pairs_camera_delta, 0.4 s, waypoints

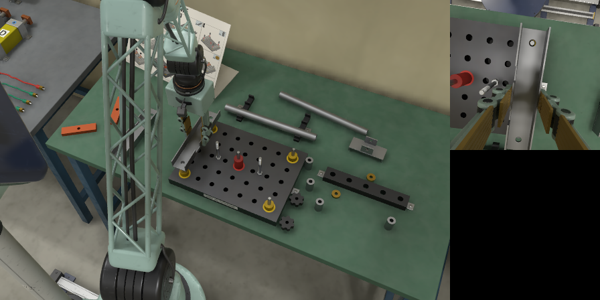R -92 -49 1571, 4 58 82, -90 -33 28, 49. Base. Camera 1368, -4 -57 -82

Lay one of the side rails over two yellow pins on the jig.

position x=+0 y=+8 z=+10 rotation rx=+0.0 ry=+0.0 rz=+0.0 grip=-10 | base forward=+0 left=+0 turn_left=+0.0
